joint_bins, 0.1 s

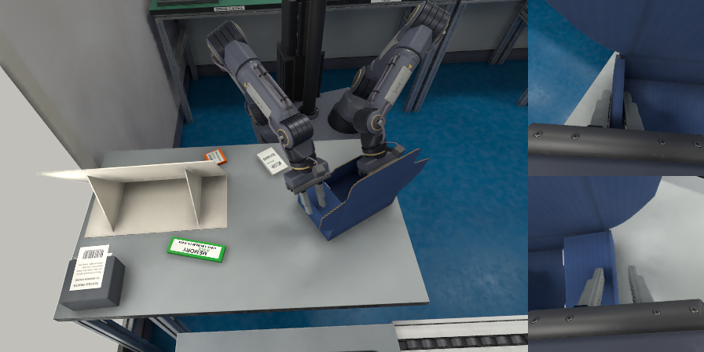R joints 1 11 13 100 -26 45 6, 516 -191 96, 48 13 -87, 25 -97 0, 33. L joints -30 28 9 107 -65 52 91, 487 45 26, 55 14 -82, 25 -97 1, 15. Torso joints 359. Base. Camera 947 -421 891, -58 13 -81, 26 96 -4

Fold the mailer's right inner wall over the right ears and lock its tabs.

128 128 128 128 128 128 128 78 128 128 128 128 128 128 128 34 128 128 128 128
